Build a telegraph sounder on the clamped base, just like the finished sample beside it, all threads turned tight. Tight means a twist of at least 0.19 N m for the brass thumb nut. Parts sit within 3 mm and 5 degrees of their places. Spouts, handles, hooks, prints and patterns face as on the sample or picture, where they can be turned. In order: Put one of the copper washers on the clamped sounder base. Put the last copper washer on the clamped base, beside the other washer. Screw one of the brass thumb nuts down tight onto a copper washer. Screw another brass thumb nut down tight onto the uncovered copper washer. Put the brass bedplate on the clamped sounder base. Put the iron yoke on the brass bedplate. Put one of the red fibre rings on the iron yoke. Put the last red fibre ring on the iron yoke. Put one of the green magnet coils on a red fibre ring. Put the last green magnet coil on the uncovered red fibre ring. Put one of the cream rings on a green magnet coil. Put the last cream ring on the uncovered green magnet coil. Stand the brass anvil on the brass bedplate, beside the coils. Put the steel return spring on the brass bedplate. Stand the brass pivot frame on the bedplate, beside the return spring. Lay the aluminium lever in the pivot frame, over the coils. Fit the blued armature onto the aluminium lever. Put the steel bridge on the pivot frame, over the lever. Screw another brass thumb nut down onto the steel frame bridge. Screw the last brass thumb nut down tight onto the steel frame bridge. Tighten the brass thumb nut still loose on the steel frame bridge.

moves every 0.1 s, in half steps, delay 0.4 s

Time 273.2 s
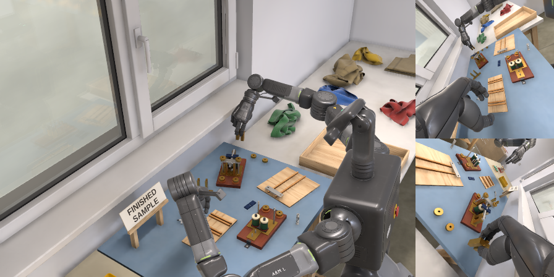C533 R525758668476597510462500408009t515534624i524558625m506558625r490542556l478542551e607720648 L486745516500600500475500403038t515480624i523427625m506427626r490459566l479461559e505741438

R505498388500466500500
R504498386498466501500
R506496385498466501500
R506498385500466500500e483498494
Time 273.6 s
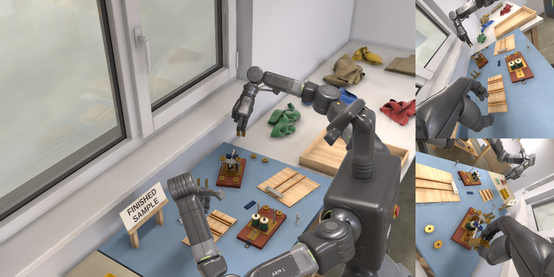C533 R526752648475597505481501402009t515534624i524558625m506558625r490543556l478542551e611717648 L486745516500600500475500403038t515480624i523427625m506427626r490459566l479461559e505741438

R505498388500466500500e473492490
R505498388497466499500e467492487
R505498388497466499500e460492484
R505496388500466500500
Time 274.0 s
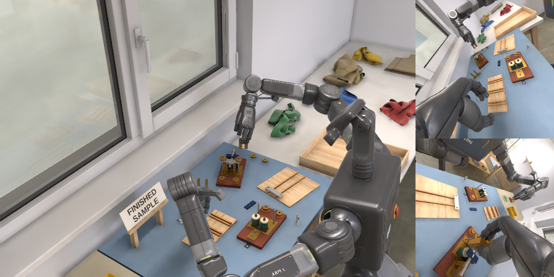C533 R527752627474597500503501400009t515534624i524558625m506558625r490543556l478542551e609717648 L486745516500600500475500403038t515480624i523427625m506427626r490459566l479461559e505741438

R505496388500466500500
R504496386498466501500e443492471
R504498386497466499500e440492466
R505498388500468500500e437494461
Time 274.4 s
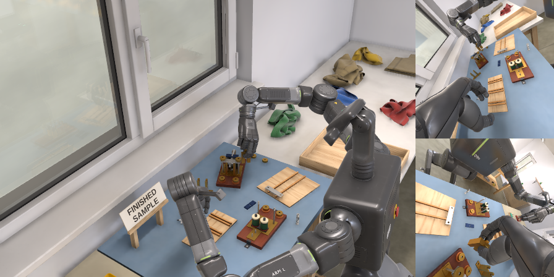C533 R528752600476597493530501405009t515534624i524558625m506558625r490543556l478542551e602715644 L486745516500600500475500403038t515480624i523427625m506427626r490459566l479461559e505741438

R506498389500466500500e432492452
R506496389498466501500e434492448
R505498388498466501500e429498440
R504498389500468500500e429498431
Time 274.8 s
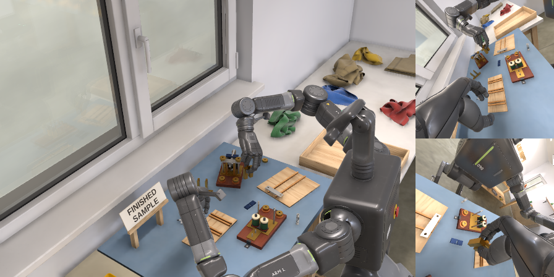C533 R528752579478597488550500413009t515534624i524558625m506558625r490543556l478542551e589713637 L486745516500600500475500403038t515480624i523427625m506427626r490459566l479461559e505741438

R503504396500468500500e434500428
R505516411498472501500e446506437
R506534436498480501500e462516455
R506552464498490501500e477524477
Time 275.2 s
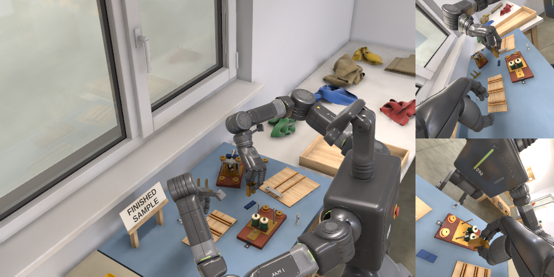C533 R529752555481597483570500428009t515534624i524558625m506558625r490543556l478542551e575712625 L486745516500600500475500403038t515480624i523427625m506427626r490459566l479461559e505741438

R502560485500496500500
R502564496500498500500
R503556501
R503536501
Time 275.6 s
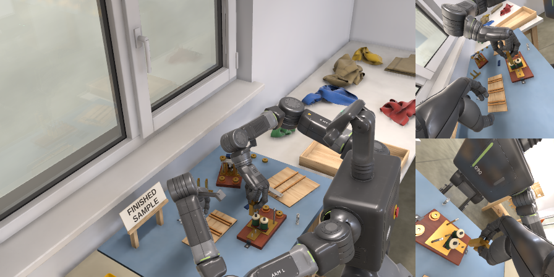C533 R529757538485597480581500442009t515534624i524558625m506558625r490543556l478542551e566715615 L486745516500600500475500403038t515480624i523427625m506427626r490459566l479461559e505741438

R503518501
hold
hold
hold
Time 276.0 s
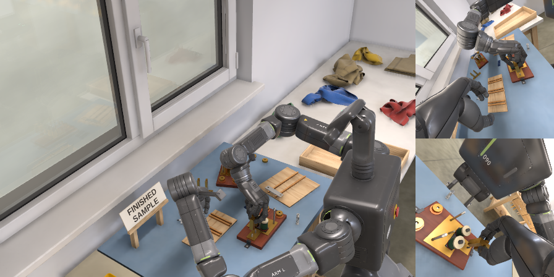C533 R529770537485597479582500443009t515534624i524558625m506558625r490543556l478542551e565721615 L486745516500600500475500403038t515480624i523427625m506427626r490459566l479461559e505741438

hold
hold
hold
hold
hold
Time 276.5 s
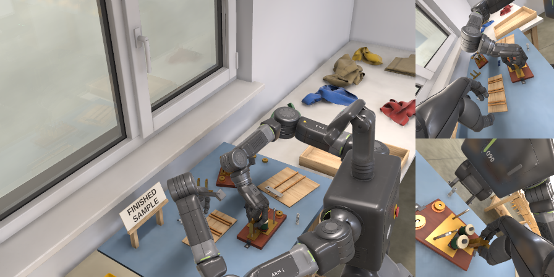C533 R529772537485597479582500443009t515534624i524558625m506558625r490543556l478542551e565722615 L486745516500600500475500403038t515480624i523427625m506427626r490459566l479461559e505741438

hold
Rt501519493m500492497
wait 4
R504498502
hold
